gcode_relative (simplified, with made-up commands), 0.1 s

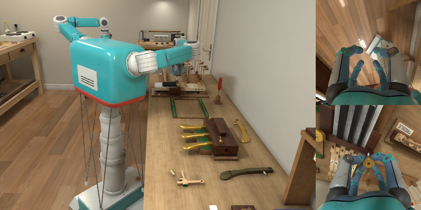R 528 -73 968, -1 0 -100, 91 42 -1, 19, tips 0 -16 123, 17 0 123, 0 17 123, -16 0 123. L 301 444 1069, 1 0 -100, 96 -27 1, 36, tips 0 25 123, 25 0 123, 0 -24 123, -25 0 123. Base. Camera -738 -1110 1460, 66 63 -41, 70 -71 2

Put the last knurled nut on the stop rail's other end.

T1 G91 G1 X0.3 Y0.0 Z-0.8 A-0.1 B-0.2 C0.1 S4.8
T2 G91 G1 X0.0 Y0.0 Z0.0 A0.0 B0.0 C0.0 S36.2
